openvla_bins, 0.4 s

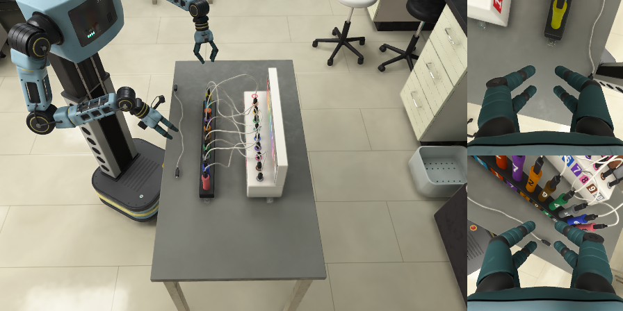R -248 -96 1446, 59 47 66, 51 41 -75, 28, tips 19 -22 131, 19 22 131, -19 22 131, -19 -22 131. L -122 -445 1700, 11 82 56, -97 21 -12, 28, tips 18 22 131, 19 -22 131, -19 -22 131, -19 22 131. Base. Camera 1306, 0 -58 -82

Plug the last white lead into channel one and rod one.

129 151 129 114 99 125 64 128 128 128 128 128 128 128 128 128 128 128 128 99 136 140 143 126 138 65 128 128 128 128 128 128 128 128 128 128 128 128 128 128 128
